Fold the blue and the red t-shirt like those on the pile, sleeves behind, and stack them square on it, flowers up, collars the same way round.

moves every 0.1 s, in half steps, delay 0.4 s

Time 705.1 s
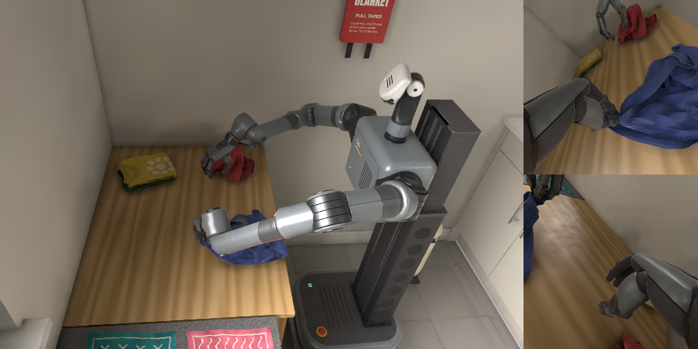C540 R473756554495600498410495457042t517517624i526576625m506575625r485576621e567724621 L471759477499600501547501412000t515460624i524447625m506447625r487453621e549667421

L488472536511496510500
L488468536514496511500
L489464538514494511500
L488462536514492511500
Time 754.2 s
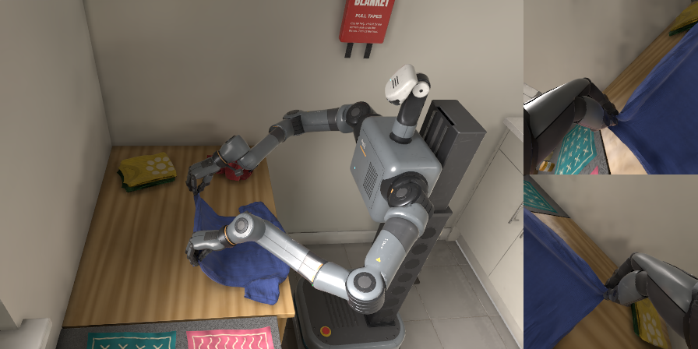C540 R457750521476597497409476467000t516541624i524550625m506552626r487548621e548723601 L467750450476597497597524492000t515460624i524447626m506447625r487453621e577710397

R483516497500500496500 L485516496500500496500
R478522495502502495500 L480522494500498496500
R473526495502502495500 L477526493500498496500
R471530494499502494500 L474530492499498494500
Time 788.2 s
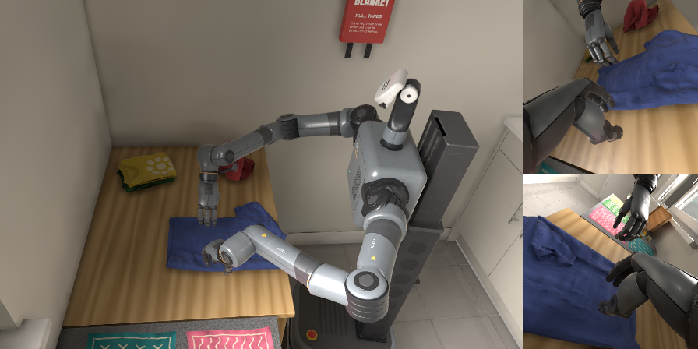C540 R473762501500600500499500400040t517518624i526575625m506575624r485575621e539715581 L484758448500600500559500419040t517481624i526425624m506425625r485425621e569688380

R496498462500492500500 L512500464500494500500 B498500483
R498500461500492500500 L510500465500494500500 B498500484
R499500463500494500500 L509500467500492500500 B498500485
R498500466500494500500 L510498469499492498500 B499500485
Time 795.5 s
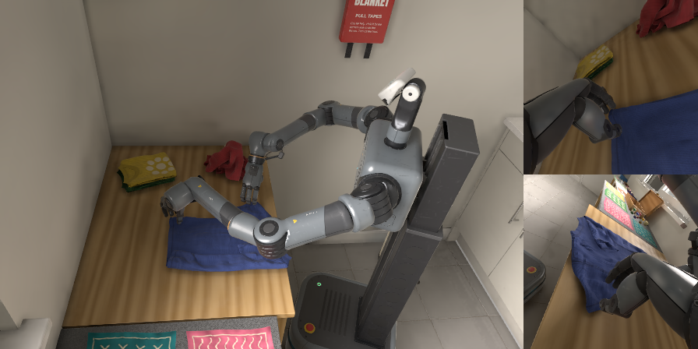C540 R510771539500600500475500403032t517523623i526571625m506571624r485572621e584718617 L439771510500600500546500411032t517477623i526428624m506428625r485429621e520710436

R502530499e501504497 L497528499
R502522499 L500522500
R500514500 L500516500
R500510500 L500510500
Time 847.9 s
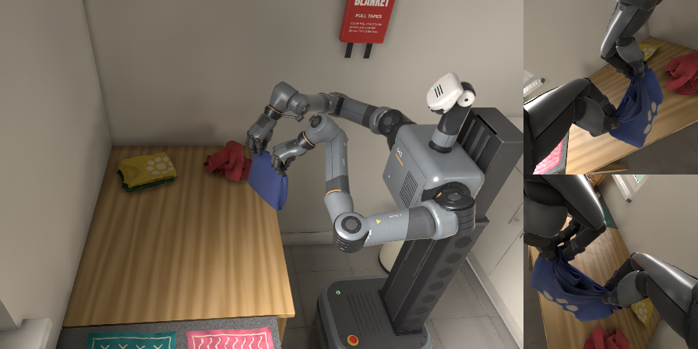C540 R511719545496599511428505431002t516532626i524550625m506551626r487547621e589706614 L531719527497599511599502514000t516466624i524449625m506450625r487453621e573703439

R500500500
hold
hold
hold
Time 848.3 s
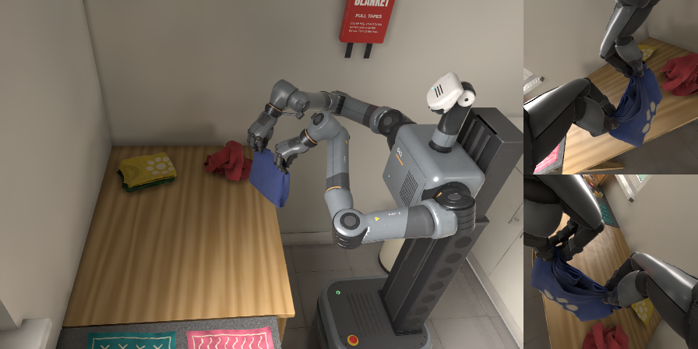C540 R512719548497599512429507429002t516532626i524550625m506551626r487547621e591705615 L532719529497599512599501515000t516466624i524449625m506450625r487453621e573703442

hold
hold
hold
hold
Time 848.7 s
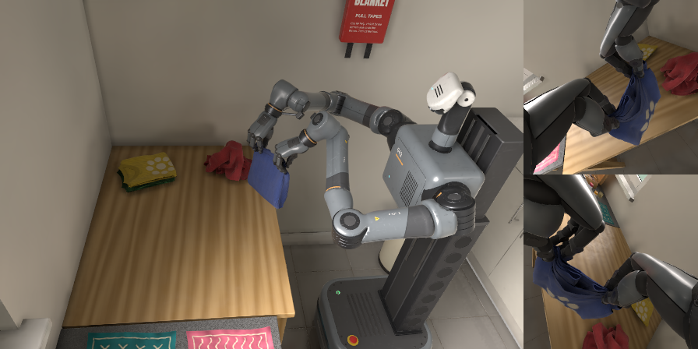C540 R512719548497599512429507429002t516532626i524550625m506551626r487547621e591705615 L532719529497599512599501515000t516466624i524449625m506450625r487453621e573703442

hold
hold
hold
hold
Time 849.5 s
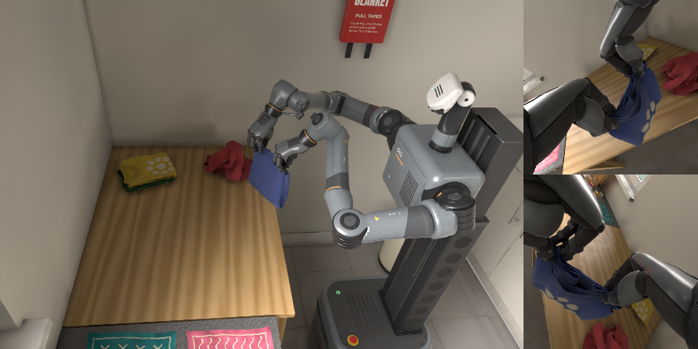C540 R512719548497599512429507430002t516532626i524550625m506551626r487547621e591705615 L532719529497599512599501515000t516466624i524449625m506450625r487453621e573703442

hold
R500492500e500494500 L502492499e499490498
R500478500e500480500 L502478499e499476498
R500462500t503529490i499488495m500491495e500464500 L502462499e499462498
R500452500t504530489i499487494e497456499 L502452499e500456500
R500450500t503528490i499488495e497454499 L502448499e498454501
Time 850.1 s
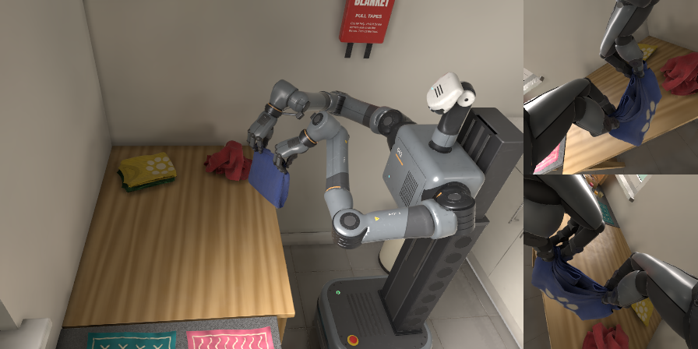C540 R512719548497599512429507430002t516532626i524550625m506551626r487547621e591705615 L532719529497599512599501515000t516466624i524449625m506450625r487453621e573703442

R500458500t504531489i499487495m500490495e500460500 L500456500e500460500
R501468502t504535486i499485493m500489494e503464501 L500466500e501464497
R500480500t505537485i499482492e504472500 L500480500e501474497
Rt505540482i498480490m500487493 Le501488497
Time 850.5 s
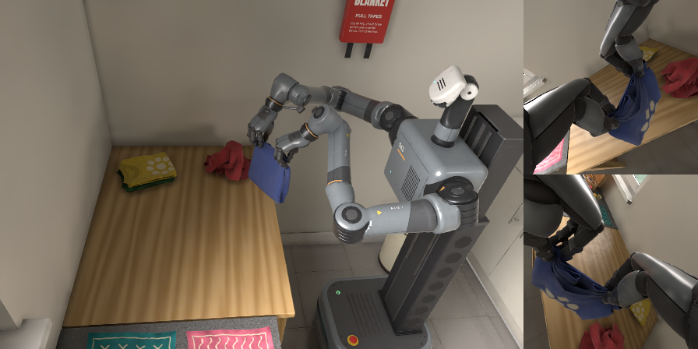C540 R512711548497599512429507430001t516532626i524550625m506551626r487547621e590698615 L532711529497599512599501515000t516466624i524449625m506450625r487453621e573696442

Rt504533487i499484493m500489494 L502500499
Rt503526491i499488495m500492495
Rt503527491i499487495
Rt503526491i499488495
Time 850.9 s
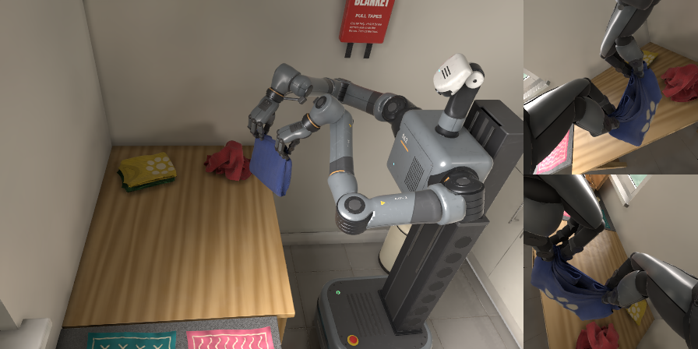C540 R512704548497599512429507430001t516533626i524551625m506551626r487547621e591690615 L532704529497599512599501515000t516466624i524449625m506450625r487453621e573688442

Rt503525492m500491496
Rt503527491i499487495
Rt504530489i499487494m500490495
Rt504534487i499485493m500489494
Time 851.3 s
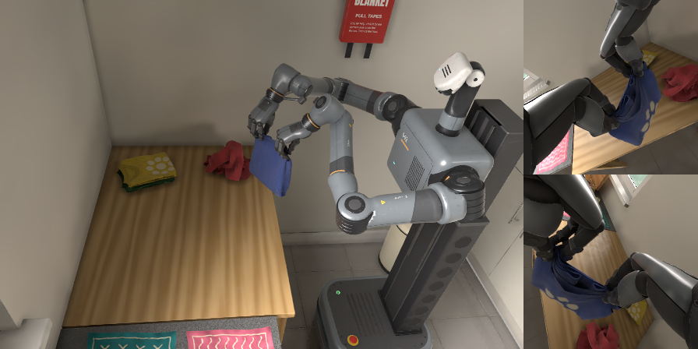C540 R512704548497599512429507429002t516533626i524552625m506551626r487547621e591690615 L532704529497599512599501515000t516466624i524449625m506450625r487453621e573688442

Rt505537485i499482492m500488494
Rt505539483i498480491m500487493
Rt506542480i498478489m500486492
Ri498478489
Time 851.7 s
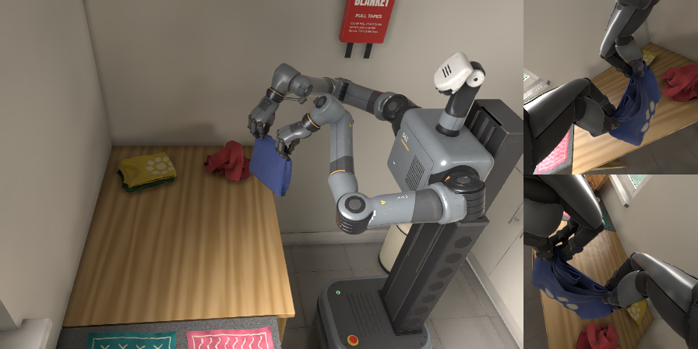C540 R512704548497599512429507429001t516533626i524550625m506551626r487547621e591690615 L532704529497599512599501515000t516466624i524449625m506450625r487453621e573688442

hold
hold
Re497518493
Re488544479
Rt505539483i498480491m500487493e485562467
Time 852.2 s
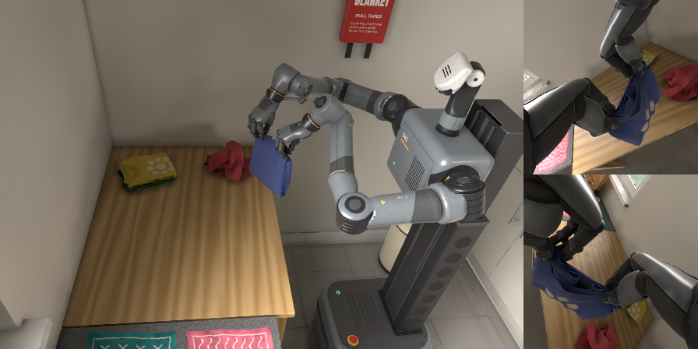C540 R512704548497599512429507429001t516534625i524551625m506551626r487547621e591690615 L532704529497599512599501515000t516466624i524449625m506450625r487453621e573688442

Rt504535486i499482492m500488494e483566457
Rt505538484i498480491m500488493e483562453
R501500502t506541481i498479490m500487493e481556449
Rt506543480i498478489m500486492e484556446
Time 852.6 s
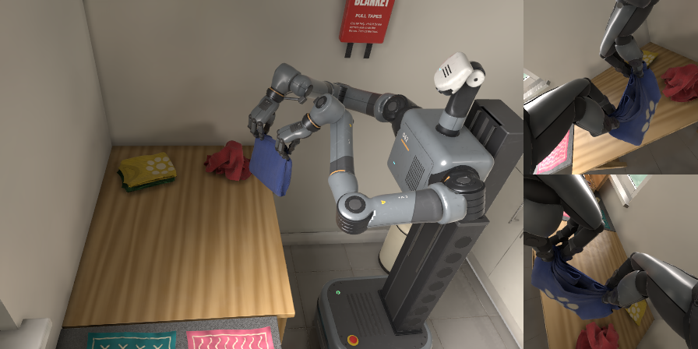C540 R512704548497599512429506429001t516534625i524551625m506551626r487547621e589695613 L532704529497599512599501515000t516466624i524449625m506450625r487453621e573688442

Re483550439
Re486538449
hold
R500500500t505540482i498480490m500487493
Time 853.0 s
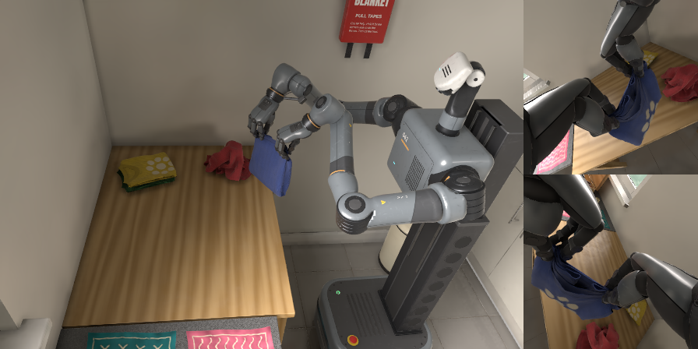C540 R512704548497599512429506429001t516533626i524550625m506551626r487547621e586709603 L532704529497599512599501515000t516466624i524449625m506450625r487453621e573688442

Rt506541481i498479490
Rt506542480i498478489m500486492
hold
hold
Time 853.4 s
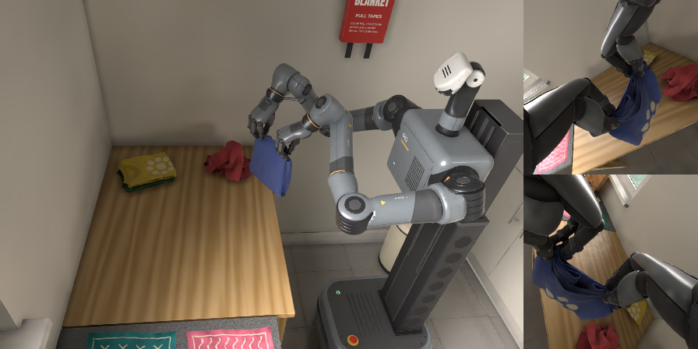C540 R512704548497599512429506429001t516534626i524551625m506551626r487547621e583717593 L532704529497599512599501515000t516466624i524449625m506450625r487453621e573688442

hold
B501500496
B506500483
B511500464
R498502505 L497502503 B515499450
B515499449
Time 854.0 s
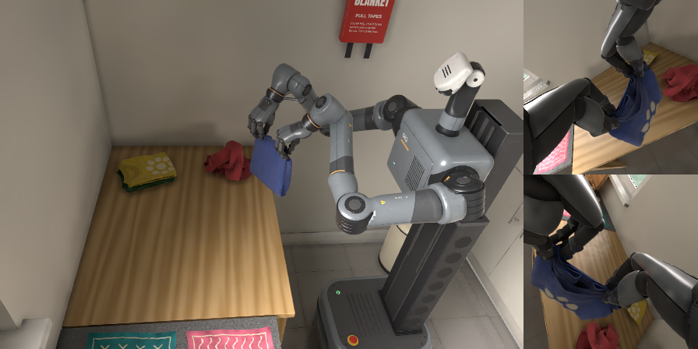C540 R512704548497599512429507429001t516534625i524551625m506551626r487547621e583716593 L532704529497599512599501515000t516466624i524449625m506450625r487453621e573688442

R500500504500502500500 B513499460
Rt506540482i498479490m500487493 B507500481
Rt504533487i499483493m500489494 B505500497
R502496490t503525491i499488495m500491495 L504496489 B510500504
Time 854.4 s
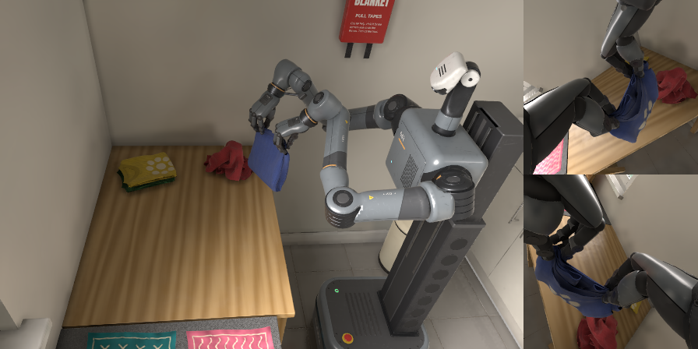C540 R513704560498599513423507436001t516534625i524551625m506551626r487547621e588716600 L531704540498599512600501507000t516466624i524449625m506450625r487453621e563688449

R498500495500498500500m500491496 L499498494 B520500503
Rt504530489i499486494m500490495 B529500501
Rt504534488i499485494m500490495 B539500500
Rt505537485i499484493m500489494 B546500500
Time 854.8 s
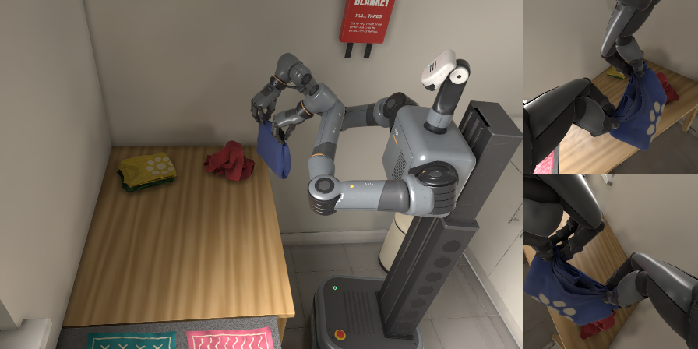C540 R514704572499599512418507443001t516534625i524551625m506551626r487547621e592716605 L530704550499599512600501499000t517466624i524449625m506450625r487453621e555688457

Rt506540482i499482491m500488493 B553500500
Rt506543480i498479490m500487492 B558500500
B562500500
B565500499
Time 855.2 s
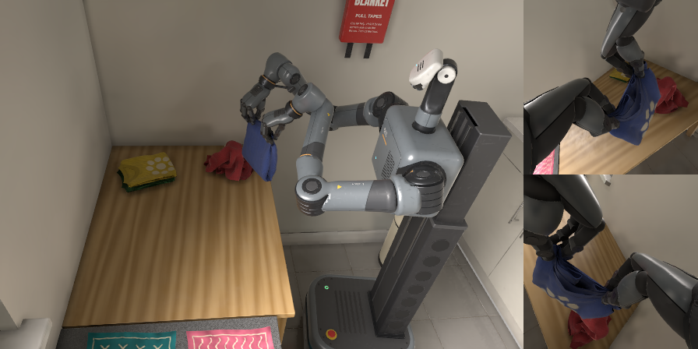C540 R501704571499599512419506442001t516532626i524549624m506551626r487547621e579717605 L518704550499599512600501499000t517466624i524449625m506450625r487453621e544688457

Rm500486493 B566500499
B567500500
B564500500
B562500500
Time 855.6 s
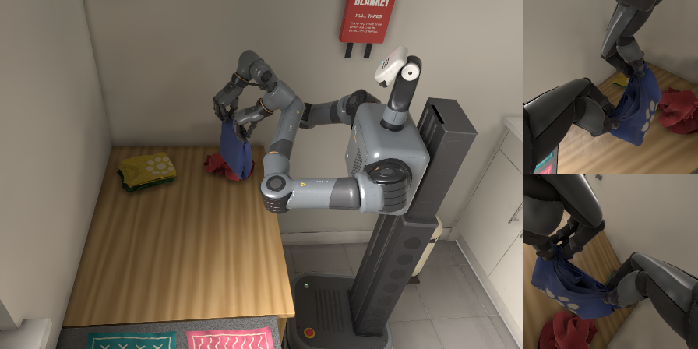C540 R476704572499599512419506442001t516533625i524550625m506551626r487547621e554716605 L493704550499599512600501499000t517466624i524449625m506450625r487453621e519688457

B557500500
B552500500
R503498501 B544500500
Rt505539483i498481491m500487493 B537500500
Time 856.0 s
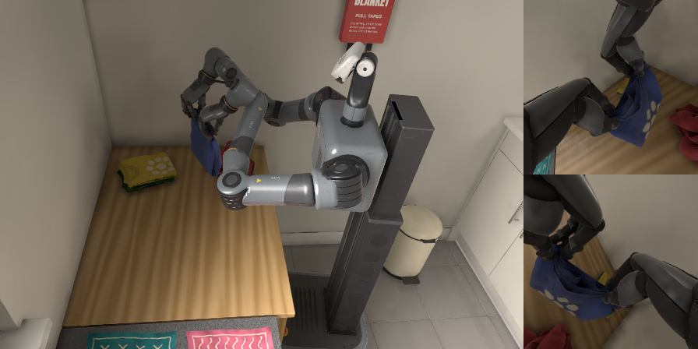C540 R447704573499599512419507442001t516533625i524550625m506551626r487547621e525716606 L464704551499599512600501499000t517466624i524449625m506450625r487453621e490688458

Rt504531489i499485494m500490495 B528500500
Rt503526491i499488495m500491495 B518500500
Ri499488495 B509500500
Rt503525492m500491496 B505500493
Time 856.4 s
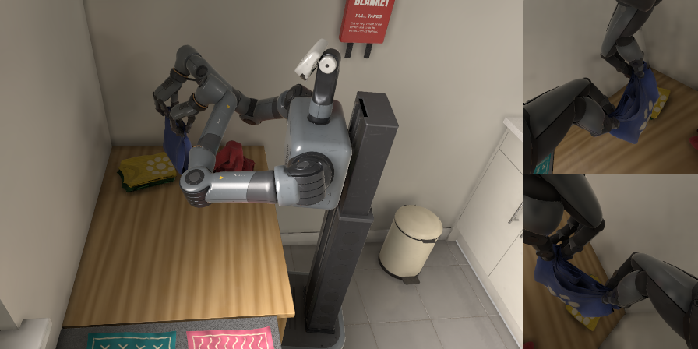C540 R424704574499599512419507442001t516533625i524550625m506551626r487547621e502716607 L440704552500599512600500499000t517466624i524449625m506450625r487453621e467688459

Ri499488495 B510500477
R501498502t503528490i499487494m500491495 L503500501 B517499459
R494504507t504531488i499485493m500490494 B521499450
Rt504534487i499483493m500489494 L494504507 B519499456
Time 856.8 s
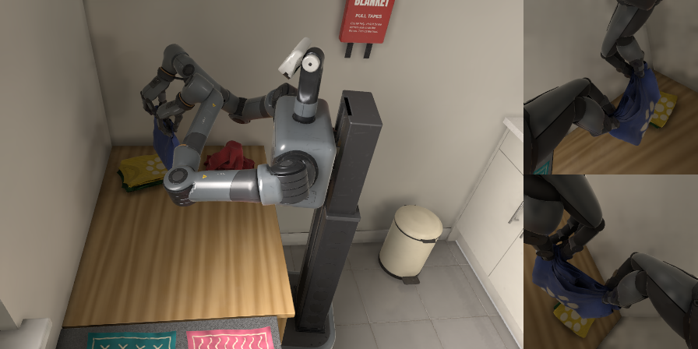C540 R415704574500599512419507442001t516533626i524551625m506551626r487547621e493716607 L432704552500599512600500499000t517466624i524449625m506450625r487453621e458688459

Rt505537484i498480491m500487493 B513499472
Rt504532487i499483492m500489494
R506492489t503525492i499488495m500491496 L506494489
hold
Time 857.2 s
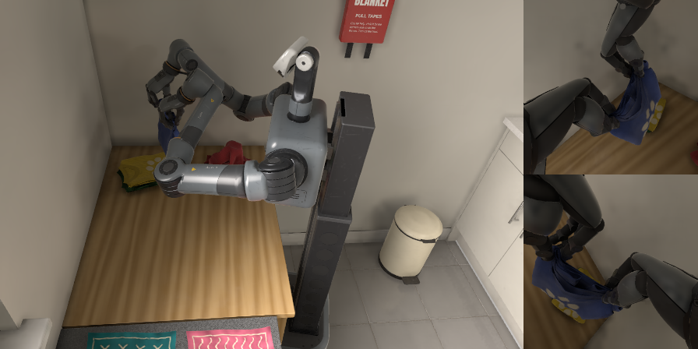C540 R417704588500599513413507451001t516534625i524552625m506551626r487547621e498716613 L431704565501599512599501489000t517466624i524449625m506450625r487453621e447688470

Rt503526491i499487495
Rt504530489i499485494m500489495
Rt504533487i499483493m500488494 L500500504500500500500
Rt504528490i499486494m500490495
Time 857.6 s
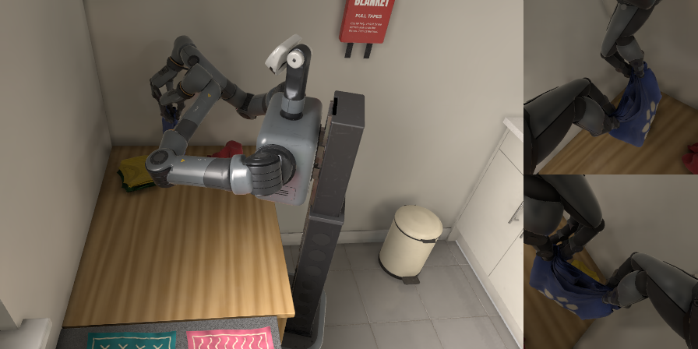C540 R418704595501599512411506455001t516534625i524551625m506552626r487547621e500716616 L431704571501599512599501484000t517466624i524449625m506450625r487453621e442688476

Rt503525491i499488495m500491495 L503498497
Rt503525492
hold
hold
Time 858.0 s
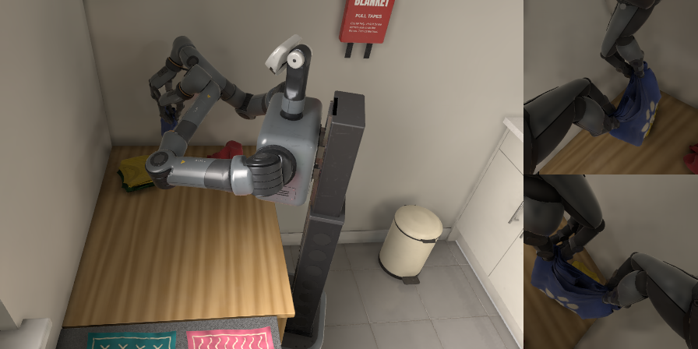C540 R417704595501599512411507455001t516533626i524551625m506551627r487547621e500716616 L431704571501599512599501484000t517466624i524449625m506450625r487453621e442688475

hold
hold
hold
hold
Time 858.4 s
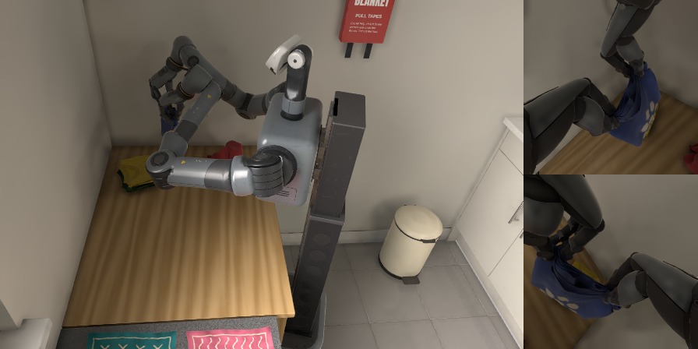C540 R418704595501599512411507455001t516533626i524551625m506551626r487547621e500716616 L431704571501599512599501484000t517466624i524449625m506450625r487453621e442688475

hold
hold
hold
hold
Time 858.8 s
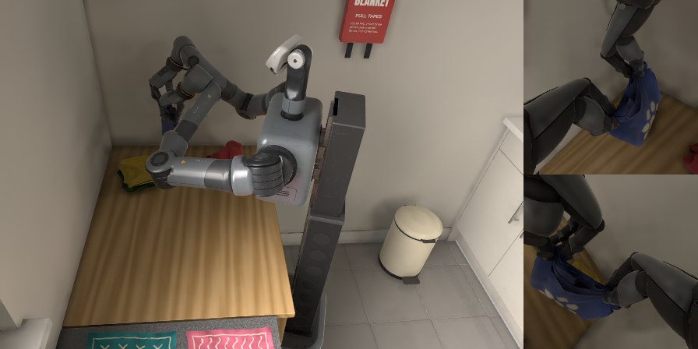C540 R418704595501599512411507455001t516533626i524551625m506551626r487547621e500716616 L431704571501599512599501484000t517466624i524449625m506450625r487453621e442688475

hold
hold
hold
hold
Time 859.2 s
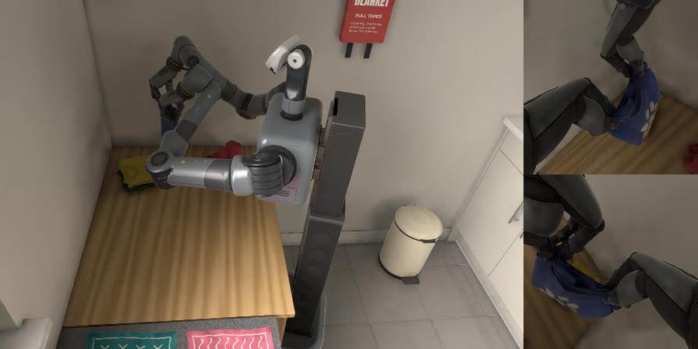C540 R418704595501599512411507455001t516533626i524551625m506551626r487547621e500716616 L431704571501599512599501484000t517466624i524449625m506450625r487453621e442688475

hold
hold
R497502503e505496506 L497502503
R493508508e508490514 L493506508
